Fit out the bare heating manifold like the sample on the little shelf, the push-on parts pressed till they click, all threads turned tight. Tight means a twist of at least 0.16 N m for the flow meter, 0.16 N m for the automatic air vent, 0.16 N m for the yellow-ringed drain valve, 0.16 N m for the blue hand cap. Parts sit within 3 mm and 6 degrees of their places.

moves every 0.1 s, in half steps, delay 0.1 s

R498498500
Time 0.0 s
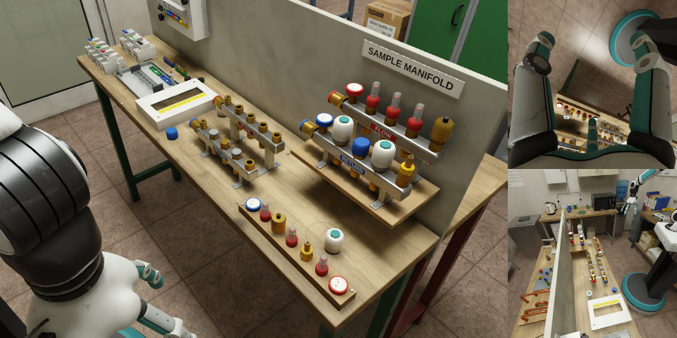C542 R457609298500600500474500596158t500410647i585472647m553573647r447573647l415472647e382499347

B503501505
B510504517
B519507534
B527511549
B533514560
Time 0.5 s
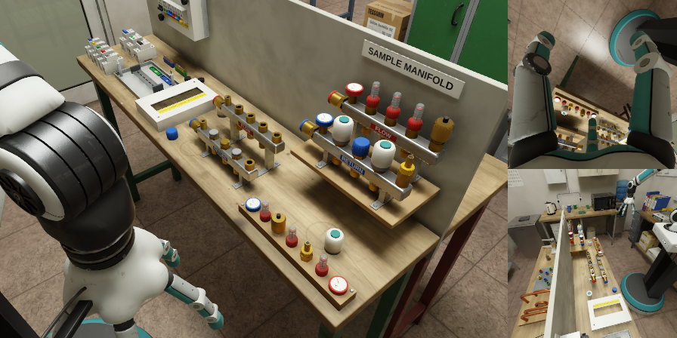C542 R465609309500600500467500594158t500410647i585472647m553573647r447573647l415472647e385499351

B537516567
B538516570
B537515567
B532514559
B526511547
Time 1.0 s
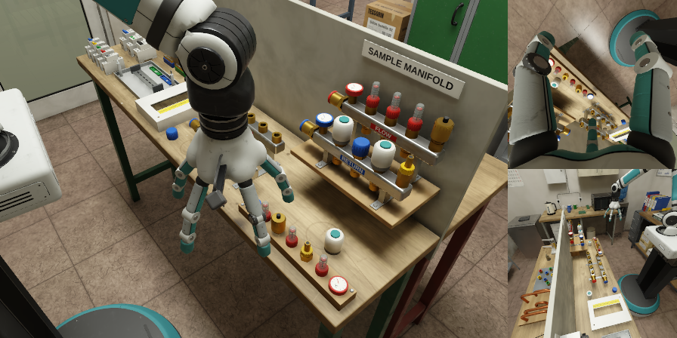C542 R490609355500600500445500584158t500410647i585472647m553573647r447573647l415472647e401499375

B517507533
B508503516
hold
hold
hold
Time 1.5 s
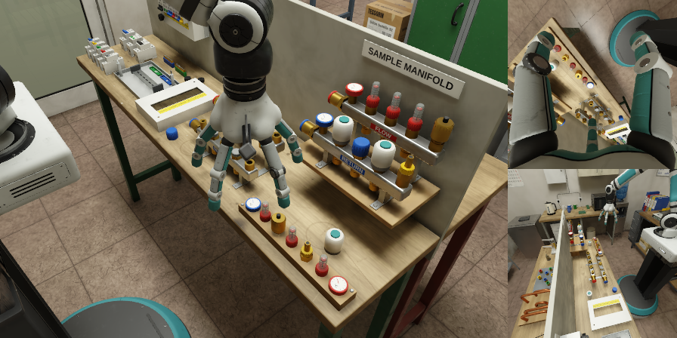C542 R494609370500600500439500579158t500410647i585472647m553573647r447573647l415472647e406499387

hold
hold
hold
hold
R489502517500502500500t500501500i499500500m499499500r501499500l501500500
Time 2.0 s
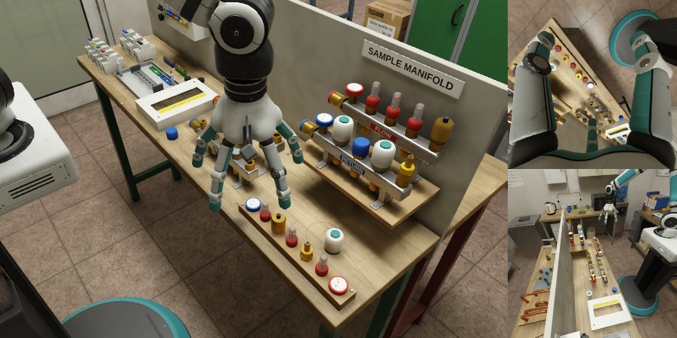C542 R495609370500600500439500579158t500410647i585472647m553573647r447573647l415472647e406499386

R481508540500504500500t500504500i496501500m497496500r503496500l504501500
R469514565500512500500t500508500i493503500m496494500r504494500l507502500
R460518583500520500500t500510500i491503500m495492500r505492500l509503500
R456520595500524500500t500510500i490503500m494492500r506492500l510503500
R455522598500524500500t500508500i490503500m494492500r506492500l510504500
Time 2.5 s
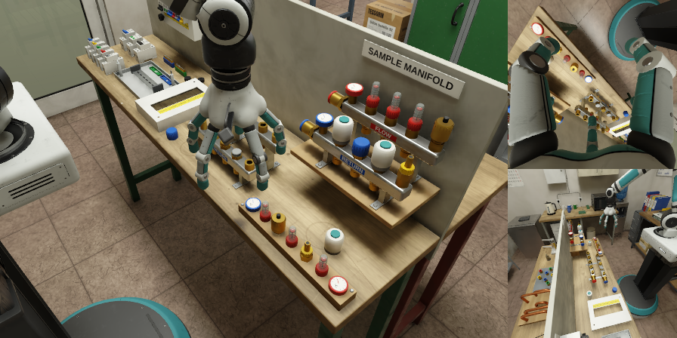C542 R488612386500600499448500585144t500420647i577475647m547565647r453565647l423475647e402497390

R455522598500526500500t500506500i490503500m494492500r506492500l510504500
R453522598502526501500t500505500i490503500m494491500r506491500l510504500
R455522598503526499500t500506500i490504500m494491500r506491500l510503500
R455522598503526499500t500507500i490504500m494491500r506491500l510503500
R455522598502526501500t500508500i496501500m497497500r503497500l504501500
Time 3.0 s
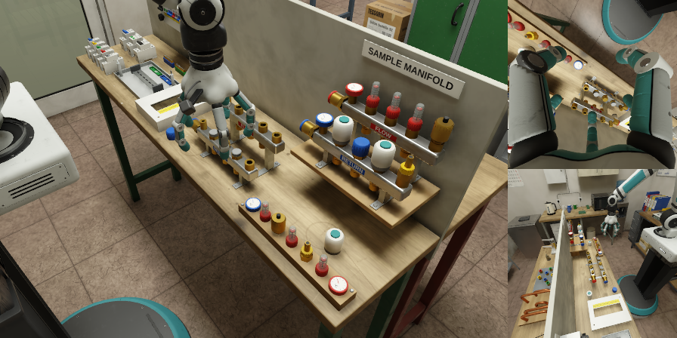C542 R476619412500600499469501595116t500430647i561480647m538552647r462552647l439480647e396496395

R453522598502526501500t500508500i496501500m497497500r503497500l504501500
R455522598502526501500t500508500i497501500m498498500r502498500l503501500
R455522598502526501500i486505498m491488498r509488498l515505498
R456524597502526501500t500497500i499500500m500499500r500499500l501500500
R456524597502526501500t500499500i501499500m501501500r499501500l499499500
